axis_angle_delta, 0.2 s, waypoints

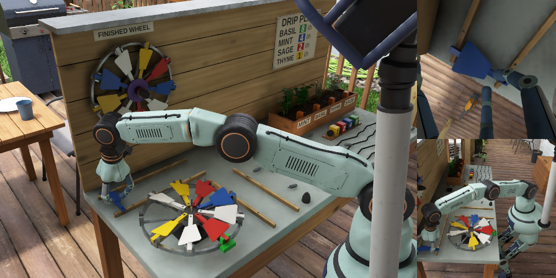R 657 260 905, 15 -4 -99, -96 24 -16, 84, tips 0 -108 131, 18 10 147, -18 11 146. Base. Camera -97 822 1607, 50 -71 -49, -82 -58 0

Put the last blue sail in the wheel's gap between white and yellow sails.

position: 0.0 -0.1 -0.2; gripper: 8.4; thumb: 0.0 0.1 0.0; index: 0.1 0.0 0.0; middle: 0.0 0.0 0.0
base: 0.0 0.0 0.0
